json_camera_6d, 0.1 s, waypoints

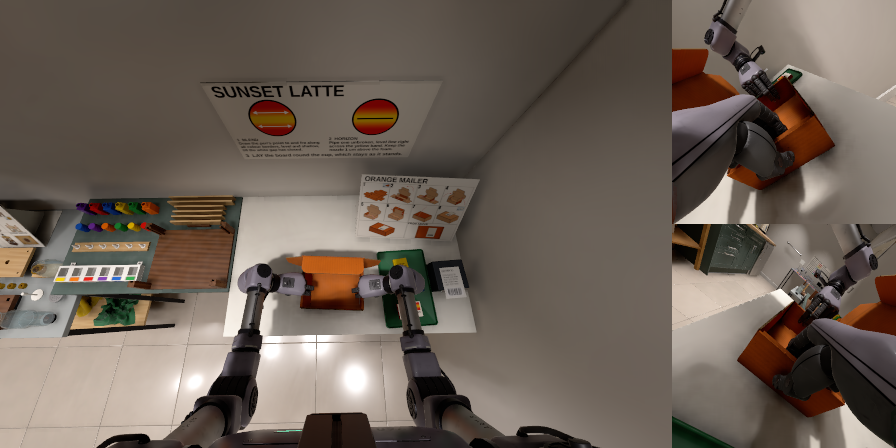R 100 268 900, -21 35 91, -97 1 -23, 6, tips 16 36 124, 21 58 125, 5 57 124, -12 43 55, -28 41 51. L -125 260 895, 24 36 90, -97 6 23, 12, tips 15 -36 122, 22 -63 125, 5 -63 124, -12 -43 56, -28 -40 51. Base. Camera 975, 0 -36 -93
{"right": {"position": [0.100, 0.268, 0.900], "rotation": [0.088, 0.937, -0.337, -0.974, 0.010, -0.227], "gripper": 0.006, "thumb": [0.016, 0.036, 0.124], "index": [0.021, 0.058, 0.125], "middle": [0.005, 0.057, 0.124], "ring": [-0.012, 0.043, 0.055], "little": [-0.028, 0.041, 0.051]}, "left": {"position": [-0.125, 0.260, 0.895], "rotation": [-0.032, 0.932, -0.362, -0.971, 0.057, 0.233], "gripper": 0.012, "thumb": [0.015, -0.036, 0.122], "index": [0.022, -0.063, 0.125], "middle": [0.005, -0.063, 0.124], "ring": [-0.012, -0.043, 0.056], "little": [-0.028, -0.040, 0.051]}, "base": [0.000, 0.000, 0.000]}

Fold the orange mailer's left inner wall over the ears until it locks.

{"right": {"position": [0.100, 0.277, 0.907], "rotation": [0.087, 0.929, -0.361, -0.974, 0.004, -0.225], "gripper": 0.001, "thumb": [0.016, 0.046, 0.121], "index": [0.022, 0.054, 0.123], "middle": [0.005, 0.056, 0.123], "ring": [-0.012, 0.043, 0.056], "little": [-0.028, 0.040, 0.052]}, "left": {"position": [-0.125, 0.263, 0.896], "rotation": [-0.031, 0.931, -0.364, -0.978, 0.047, 0.204], "gripper": 0.000, "thumb": [0.020, -0.068, 0.106], "index": [0.020, -0.044, 0.118], "middle": [0.005, -0.046, 0.117], "ring": [-0.012, -0.043, 0.057], "little": [-0.028, -0.039, 0.052]}, "base": [0.000, 0.000, 0.000]}
